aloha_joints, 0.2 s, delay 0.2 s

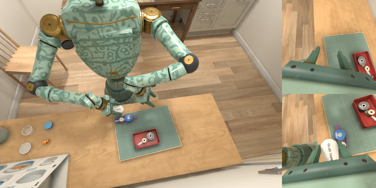R joints 56 32 -77 108 -126 66 -43, 380 8 930, -2 61 -79, 100 4 1, 54. L joints 90 29 -114 120 118 -138 42, 373 225 970, 17 60 -78, 96 -28 0, 58. Torso joints 393. Base. Camera 725 76 1727, -47 9 -88, 15 99 2
[1.574, 0.506, -1.984, 2.098, 2.064, -2.410, 0.726, 0.52, 0.979, 0.567, -1.347, 1.890, -2.203, 1.146, -0.755, 0.49, 0.393, 0.000, 0.000, 0.000]

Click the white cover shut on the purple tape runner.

[1.575, 0.505, -1.985, 2.097, 2.065, -2.411, 0.727, 0.52, 1.010, 0.429, -1.354, 1.698, -2.161, 1.139, -0.827, 0.40, 0.393, 0.000, 0.000, 0.000]
